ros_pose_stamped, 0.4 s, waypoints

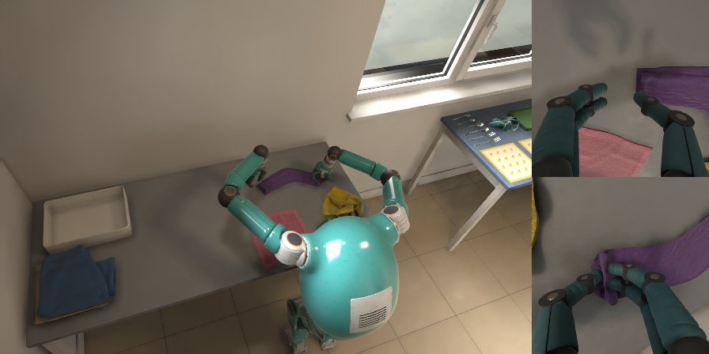R 574 -150 23, 14 20 -97, 54 80 24, 7, tips 0 -33 144, 12 -8 141, -12 -11 140. L 593 198 99, 10 5 -99, 33 -94 -1, 36, tips 0 27 145, 12 -26 146, -12 -26 147. Base. Camera -547 643 1567, 60 -26 -76, -33 -94 7
right_pose: {position: {x: 0.5745, y: -0.1504, z: 0.0231}, orientation: {x: 0.291, y: 0.949, z: 0.116, w: 0.040}}
right_gripper: {position: 0.0066}
right_thumb: {thumb_x: 0.0000, thumb_y: -0.0331, thumb_z: 0.1437}
right_index: {index_x: 0.0115, index_y: -0.0079, index_z: 0.1409}
right_middle: {middle_x: -0.0115, middle_y: -0.0108, middle_z: 0.1402}
left_pose: {position: {x: 0.5927, y: 0.1978, z: 0.0989}, orientation: {x: -0.985, y: -0.166, z: -0.053, w: 0.014}}
left_gripper: {position: 0.0362}
left_thumb: {thumb_x: 0.0000, thumb_y: 0.0273, thumb_z: 0.1454}
left_index: {index_x: 0.0115, index_y: -0.0258, index_z: 0.1465}
left_middle: {middle_x: -0.0115, middle_y: -0.0262, middle_z: 0.1466}
base: {forward: 0.0000, left: 0.0000, turn_left: 0.000}

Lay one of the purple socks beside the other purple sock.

right_pose: {position: {x: 0.5761, y: -0.1480, z: 0.0166}, orientation: {x: 0.290, y: 0.946, z: 0.136, w: 0.044}}
right_gripper: {position: 0.0000}
right_thumb: {thumb_x: 0.0000, thumb_y: -0.0081, thumb_z: 0.1367}
right_index: {index_x: 0.0115, index_y: -0.0209, index_z: 0.1339}
right_middle: {middle_x: -0.0115, middle_y: -0.0208, middle_z: 0.1342}
left_pose: {position: {x: 0.5934, y: 0.1979, z: 0.0990}, orientation: {x: -0.985, y: -0.166, z: -0.053, w: 0.014}}
left_gripper: {position: 0.0363}
left_thumb: {thumb_x: 0.0000, thumb_y: 0.0277, thumb_z: 0.1453}
left_index: {index_x: 0.0115, index_y: -0.0255, index_z: 0.1465}
left_middle: {middle_x: -0.0115, middle_y: -0.0261, middle_z: 0.1467}
base: {forward: 0.0000, left: 0.0001, turn_left: 0.000}
